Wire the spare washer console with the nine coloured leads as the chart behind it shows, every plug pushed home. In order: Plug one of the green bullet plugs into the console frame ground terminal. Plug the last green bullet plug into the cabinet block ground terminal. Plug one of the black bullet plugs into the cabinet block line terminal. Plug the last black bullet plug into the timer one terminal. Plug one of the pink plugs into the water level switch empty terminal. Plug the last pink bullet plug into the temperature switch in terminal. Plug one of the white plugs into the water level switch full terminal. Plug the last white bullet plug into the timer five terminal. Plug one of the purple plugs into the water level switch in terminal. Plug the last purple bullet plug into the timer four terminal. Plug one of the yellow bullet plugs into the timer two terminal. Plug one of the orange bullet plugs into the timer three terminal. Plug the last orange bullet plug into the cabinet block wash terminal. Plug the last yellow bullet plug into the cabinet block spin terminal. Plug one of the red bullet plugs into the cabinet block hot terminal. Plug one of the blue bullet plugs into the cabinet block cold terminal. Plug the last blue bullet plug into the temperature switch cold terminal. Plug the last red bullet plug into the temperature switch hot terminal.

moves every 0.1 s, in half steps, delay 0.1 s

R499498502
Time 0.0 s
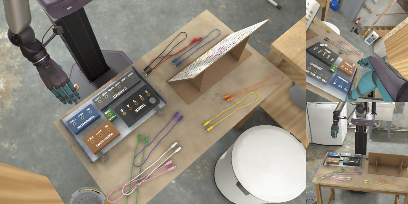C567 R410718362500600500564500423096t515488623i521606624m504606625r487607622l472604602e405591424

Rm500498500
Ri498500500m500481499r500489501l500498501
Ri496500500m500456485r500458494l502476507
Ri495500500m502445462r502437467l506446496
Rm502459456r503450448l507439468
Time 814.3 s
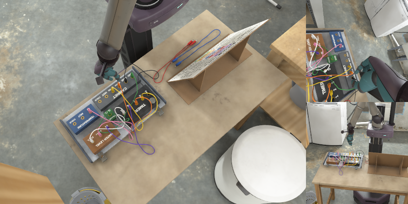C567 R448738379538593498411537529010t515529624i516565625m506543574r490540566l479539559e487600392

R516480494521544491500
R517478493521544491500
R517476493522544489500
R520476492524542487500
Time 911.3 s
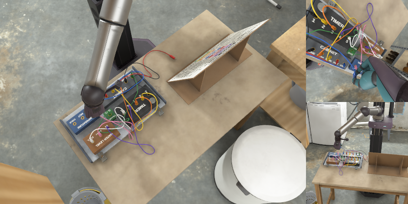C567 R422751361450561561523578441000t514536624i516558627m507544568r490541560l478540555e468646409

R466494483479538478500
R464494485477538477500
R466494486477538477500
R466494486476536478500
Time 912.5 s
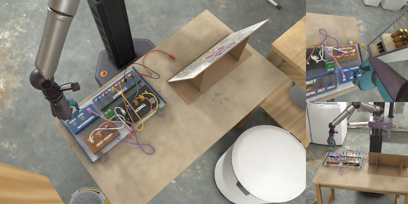C567 R408751352518590539498540408000t514536624i516558627m507544568r490541560l478540555e434635411

R472500495468530475500
R473500496468530475500e412494531
R473500496466528476500
R476502495466528476500
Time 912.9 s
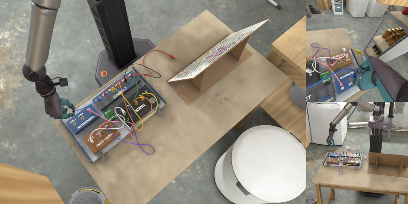C567 R404751350536592518486525404000t514536624i516558627m507544568r490541560l478540555e419632416

R478504497465526477500
R480508498465526477500
R476520495469522481500
R475532494474518484500
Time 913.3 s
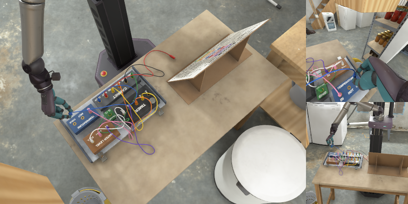C567 R400752347549587494474508404000t514536624i516558627m507544568r490541560l478540555e402634423

R480528493
hold
R498504499497502498500
hold
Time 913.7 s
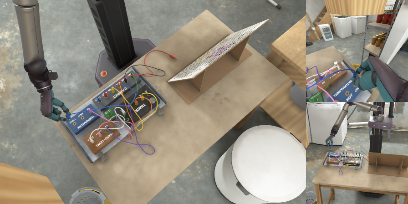C567 R397756346553582481466500406000t514536624i516558627m507544568r490541560l478540555e392641427

hold
hold
hold
hold
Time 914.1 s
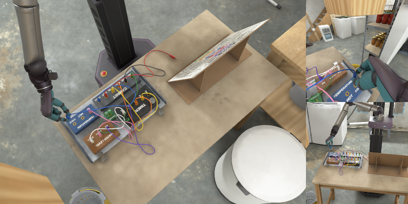C567 R397757346554582480466499406000t514536624i516558627m507544568r490541560l478540555e392642427

R503498502
hold
hold
hold
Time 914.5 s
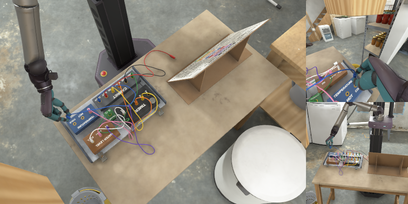C567 R397757346554582480466500406000t514536624i516558627m507544568r490541560l478540555e392642427

R499528502
R499556502
R499568502
R500558500
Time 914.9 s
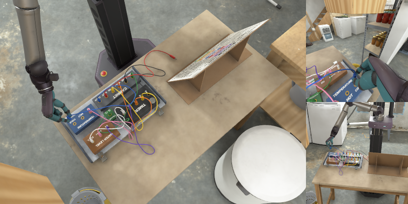C567 R397760346554582480466500406000t514536624i516558627m507544568r490541560l478540555e391645426

R502534501t500506499
hold
R500504503
R500500503
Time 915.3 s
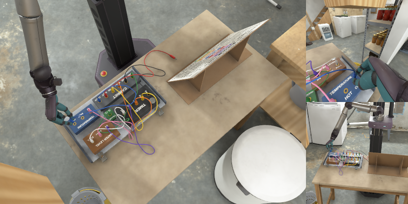C567 R397768345554582480466500406001t513535625i516558627m507544568r490541560l478540555e390652425

hold
hold
R500504503502500501500
R499512504
R498514503503500500500
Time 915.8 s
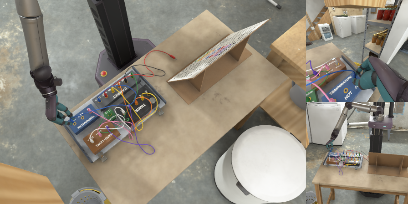C567 R397768345554582480466500406001t513535625i516558627m507544568r490541560l478540555e390652425

R499510502t501507498
R500504500
R502504501
R500502503
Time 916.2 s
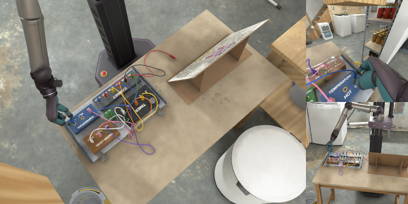C567 R397771345554582481466501406000t513535625i516558627m507544568r490541560l478540555e390654424

hold
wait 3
R500500503
R502502501
hold
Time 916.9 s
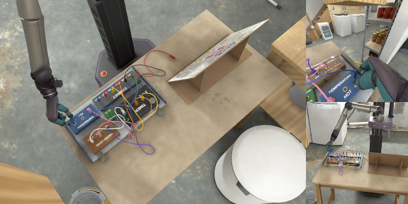C567 R397771346554582481466501406000t513535625i516558627m507544568r490541560l478540555e390654424

hold
hold
Rt502507498
hold
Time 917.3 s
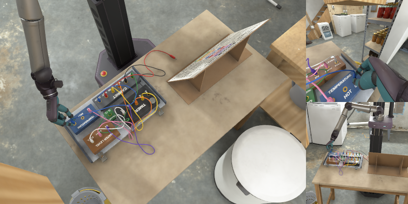C567 R397771345554582481466501406000t513535625i516558627m507544568r490541560l478540555e390655424

hold
R500502503
R500504503
hold
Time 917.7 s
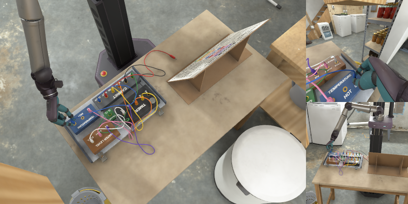C567 R397772345554582481466501406000t513536625i516558627m507544568r490541560l478540555e390655424

hold
hold
R502502504t502509497i502492497
Rt502513496i502488496m500500499r500501499l500501499
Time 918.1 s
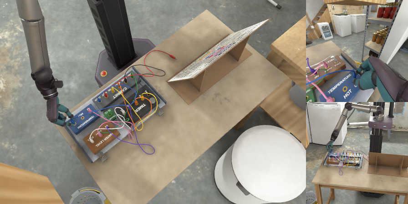C567 R397772345554582481466501406000t513536625i516558627m507544568r490541560l478540555e390655424

R502502501t502515495i502486495m500500497r500501498l500501498
R500502500t502516495i502485495r500501497
R499504502t503518494i503483494m500500497l500501498
R499504504t503518493m500501498r499501498
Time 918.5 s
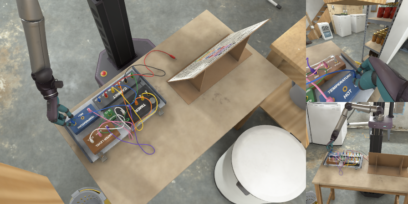C567 R397772345554582481466501406000t513536624i516557626m507544565r490542558l478541553e390656424

Rt503517494l500501499
R502502504
Ri502482493m500500499r500500499
hold
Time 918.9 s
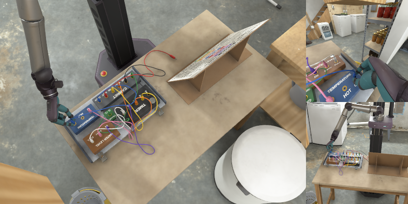C567 R397773346554582481466501406000t513537624i517558627m507545563r490543557l478542551e390656424

R502502501
hold
hold
hold
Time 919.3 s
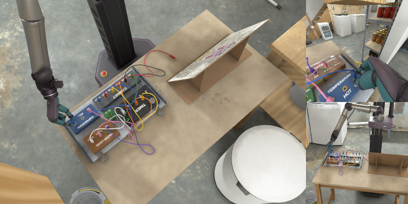C567 R397773346554582481466501406000t513537624i516557626m507545563r490543556l478542551e390656424

R502506504t503521492i504480492
R501508506t504527488i505473488
R503512507t504528487i504472487
R502512504
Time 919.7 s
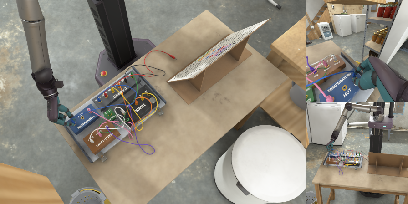C567 R397773346554582481466501406000t512538624i519557627m507545562r490543556l478542551e390656424

R501512506t507526488
R501514506502500501500
R501516506
R503516507
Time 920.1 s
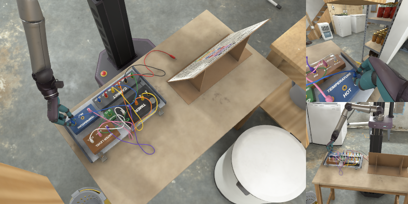C567 R397774346554582481466500406000t512538624i516557626m507545562r490543556l478542551e390657424

hold
hold
hold
hold
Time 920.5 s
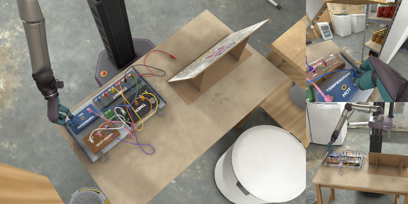C567 R396775346554582481466500406000t515538624i516557626m507545562r490543556l478542551e389658424

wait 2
R505510506
R504512508
Rt502526488
R505514506
R505516506
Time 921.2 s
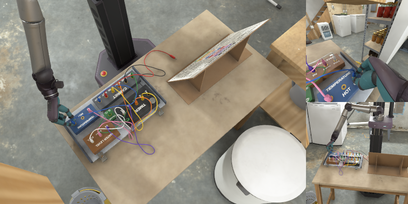C567 R396775346554582481466500406000t516539624i516557626m507545562r490543556l478542551e389658424

hold
Rt501525488i506471486
hold
Rt504512495i504479490
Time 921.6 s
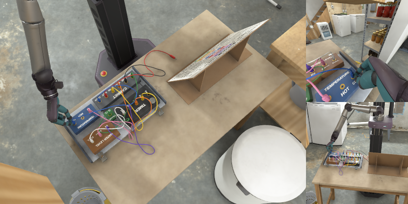C567 R395776346554582481465500406000t513547620i516553625m507545562r490543556l478542551e389659424

Rt504506498i503485493m500500501r500500501
Rt503495504i500501500m499499512r500497510l501497508
hold
Rt501497503i499501500
Rt502498501i501493498m500500502
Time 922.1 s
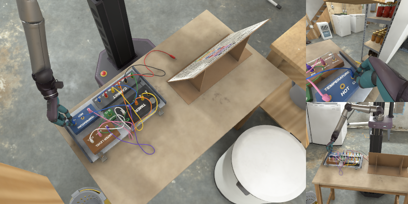C567 R395776347554582481466500406000t514546622i517556626m506544572r490540564l479539557e389658424

R509508501t502499500i501491497m500500498r500501499l500501499
R504502501t502500500i501490497r500501498
R502500501t502499500i501492497r500500498
Rt502493501i500498499m500499500r500499500l501500500
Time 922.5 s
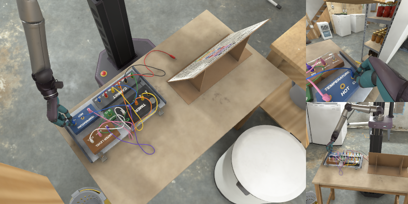C567 R395775346554582481466501406000t514546622i516556626m506544572r490541564l478540558e389658424

R503500502t501487502i499505500m500500502r500500502l501500501
Rt501485502i499508500r500500502
Rt501487502i499508500
Rt500490501i499507500l500499501
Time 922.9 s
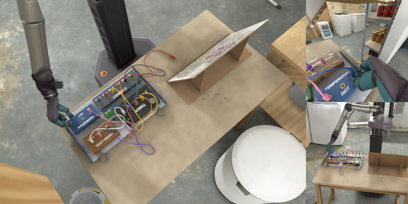C567 R395775347554582482466501406003t516534624i516560625m506544574r490540566l479540559e389658424

Ri499506500
Rt499495500
Ri499504501
Rt499507498i500496499r500500499l500500499
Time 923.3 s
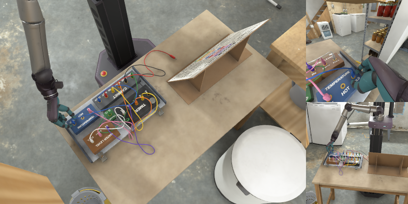C567 R395775347554582482466501406012t516527624i515565625m506544574r490540566l479539560e389658424

Rt500519495i502486496m500500497r500500497l500500498
Rt502528491i504477491l501500497
Rt502522492i503481492m500500497r500500497l501501497
Rt502509497i502490497m500500497r500500497
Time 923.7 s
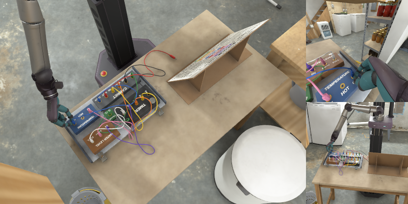C567 R395776347554582482466501406000t516544620i517554622m506544571r490540563l479539557e389658424

Rt501501501i501498500m500500497r500500497l501501498
R503496502t500493503i499505502m500500497r500500497l500500498
R504490501498500499500t500494503i499504502m500500497r500500497l500500498
R506482499498500496500m500500497r500501498l500501498
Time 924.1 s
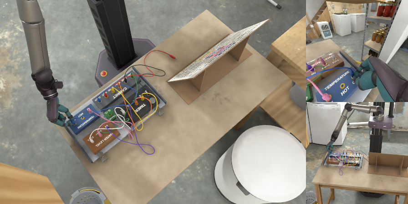C567 R395775347554582482466501406000t515541622i517556623m506544568r490540560l479540554e389658424

R506476499496500495500m500500499r500502500l500501500
R507472500496500495500m500500502r500501502l500500501
R510470500496500495500m500499503r500500503l500499502
R508470499496500495500m500499503l500499503
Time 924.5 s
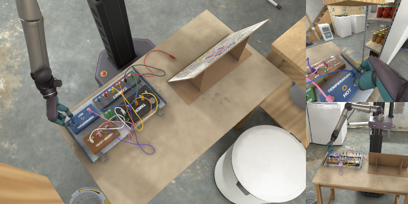C567 R396772346556580480466500406000t515537624i516559625m506544567r490541560l478540554e389656425

R507478500i500499500m500500503r500500502
Rr500500502
Rt500495500i499503500m500500502l501500501
Rt500503500i500497500m500500504r500499503l501500503
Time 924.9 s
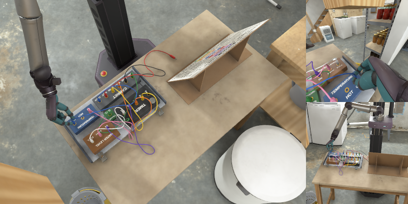C567 R398769346557579479466500406000t515537624i516559625m506544571r490541563l478539557e389654426

hold
Rt500504500r500500502
Ri500497500
Rt500503499i501497499m500500499
Rt500505498i501494498m500500497r500500497l500500497
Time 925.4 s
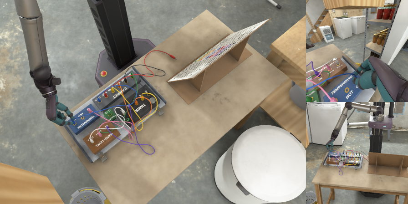C567 R397768346558579479466500406000t515538624i516557626m506544574r490540566l479539560e389654426

Rt500504498i500496498
R500502500t500505499i500495499m500500497r500500497
R500506500i501495499m500500497r500500497l500500498
R500510500m500500497l500500498
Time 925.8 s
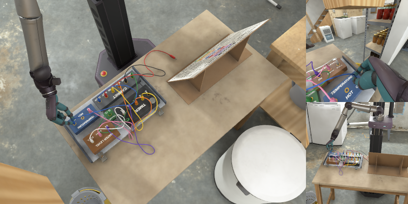C567 R397769346558579479466500406000t515539624i516556625m506544571r490540563l479539557e389654426

R500512503t500506498i501494498m500500497r500501498l500501498
R502512504t500508497i501493497m500500497r500501498l501501498
Rt499509497i501492497m500500497r499501497l501501498
R502510504t499510497i501491497m500500497l500501498
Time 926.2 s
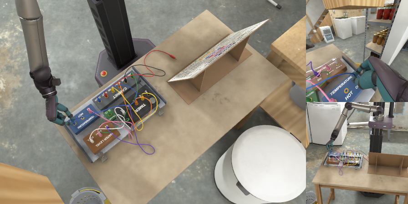C567 R397769345558579479466499406000t517539624i516556625m506544567r491541560l479540554e389655425

Rt499511497i501489497m500500497r499501498l500500498
Ri502489496r500501498l500501498
Rm500501498
Rt499512496i502489496r500501499
hold
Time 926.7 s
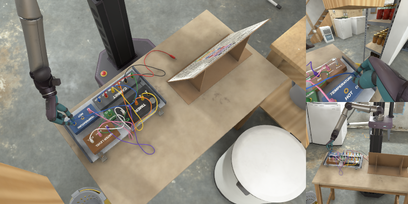C567 R397769345558579479466499406000t517539624i517556625m507545563r490542556l478542551e389655425

R503510507
R503512507
R503514510e502506497
R503516510
R504518508
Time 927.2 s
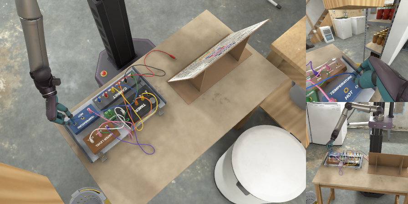C567 R397769346558579478466499406000t517539624i517556625m507545563r490543556l478542551e389655425

R504520508
R503520507
R503514507
hold
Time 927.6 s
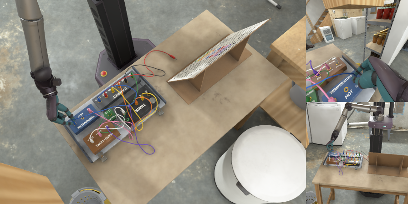C567 R397771346558579478466499406000t517539624i517556625m507545563r490543556l478542551e389656425

hold
R502506504
R500498503t499511496
R500496503t499506497i501493497m500500502r500500502l500499501
Rt499497499i500502499m500499503r500498506l501497503
Rt499490500i499508500m500499509r500498505l501498507
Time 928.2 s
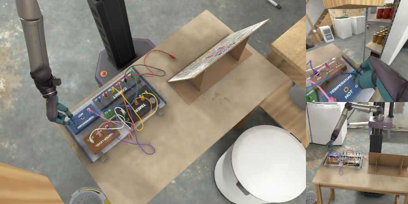C567 R397770346558579479466500406000t516539624i517556625m507545563r490543557l478542551e389655425

Rt499489500i498509500m500499508r500498507
Rt499492501i498508501l500500504
Ri499503500m500500503r500500502
Rr500500501l500500501
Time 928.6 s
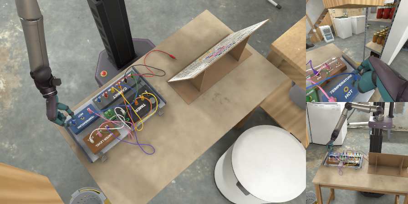C567 R397770346558579479466500406010t515529624i515565625m507544572r490540565l479540558e389655425

Ri500499500
Rt500501500r500500501
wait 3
R494484505
R487466508
R480440511
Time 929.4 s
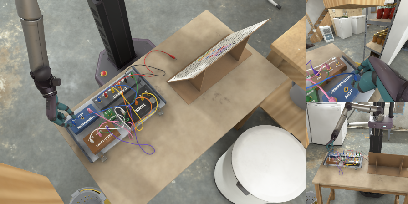C567 R397770346558579479466500406010t515529625i515565626m507544574r490540566l479539559e389655425

R482424515
R499418522506498502500
R523422533515496506500
R544436541526490511500
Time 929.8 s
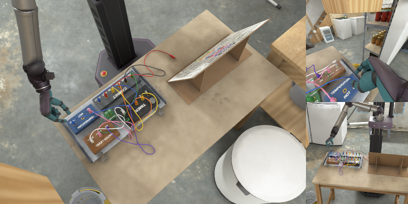C567 R394759348557579480466500406010t515529625i515565626m507544574r490540566l479539559e390645428

R556450549534486517500
R563464557538482522500
R565470561538480527500
R563474564534478529500
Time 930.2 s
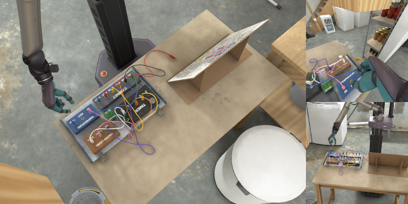C567 R402750356551586497472514405010t515529625i515565626m507544574r490540566l479539559e402629426

R560474564532476530500
R554478565530474531500
R551480563527472531500
R547482562523470533500
